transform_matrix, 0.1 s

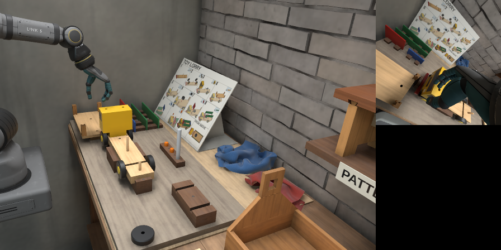R 372 129 205, -18 4 -98, 96 -20 -19, 32, tips 13 17 105, 20 62 106, 5 62 105. Camera 147 -914 576, 45 79 -41, 88 -47 6
matrix: 0.203 0.962 -0.183 0.372 0.979 -0.199 0.037 0.129 0.000 -0.186 -0.982 0.205; gripper: 0.032; thumb: 0.013 0.017 0.105; index: 0.020 0.062 0.106; middle: 0.005 0.062 0.105

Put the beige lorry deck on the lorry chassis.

matrix: 0.418 0.889 -0.188 0.366 0.909 -0.408 0.090 0.134 0.003 -0.208 -0.978 0.206; index: 0.020 0.062 0.105
